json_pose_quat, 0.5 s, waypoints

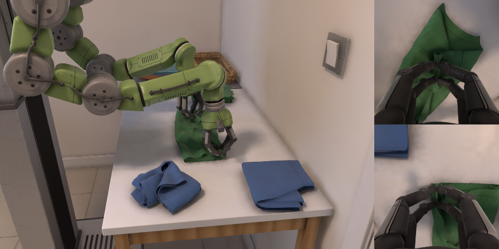R 513 -130 804, 14 0 -99, -99 0 -14, 0, tips 18 -9 144, 18 7 143, -18 8 143, -18 -8 143. L 457 128 814, 13 0 -99, 88 46 12, 0, tips 18 9 144, 18 -6 142, -18 -6 143, -18 9 143. Base. Camera 308 -978 1336, 10 89 -45, 99 -12 -1
{"right": {"position": [0.513, -0.130, 0.804], "rotation": [0.049, -0.704, 0.706, -0.051], "gripper": 0.000, "thumb": [0.018, -0.009, 0.144], "index": [0.018, 0.007, 0.143], "middle": [-0.018, 0.008, 0.143], "ring": [-0.018, -0.008, 0.143]}, "left": {"position": [0.457, 0.128, 0.814], "rotation": [0.055, 0.517, 0.853, 0.035], "gripper": 0.000, "thumb": [0.018, 0.009, 0.144], "index": [0.018, -0.006, 0.142], "middle": [-0.018, -0.006, 0.143], "ring": [-0.018, 0.009, 0.143]}, "base": [0.000, 0.000, 0.000]}

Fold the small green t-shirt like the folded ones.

{"right": {"position": [0.515, -0.130, 0.807], "rotation": [0.039, -0.705, 0.707, -0.042], "thumb": [0.018, 0.014, 0.131], "index": [0.018, -0.025, 0.122], "middle": [-0.018, -0.024, 0.123], "ring": [-0.018, 0.024, 0.123]}, "left": {"position": [0.458, 0.127, 0.814], "rotation": [0.048, 0.514, 0.856, 0.027], "thumb": [0.018, -0.014, 0.130], "index": [0.018, 0.024, 0.123], "middle": [-0.018, 0.025, 0.122], "ring": [-0.018, -0.023, 0.123]}}
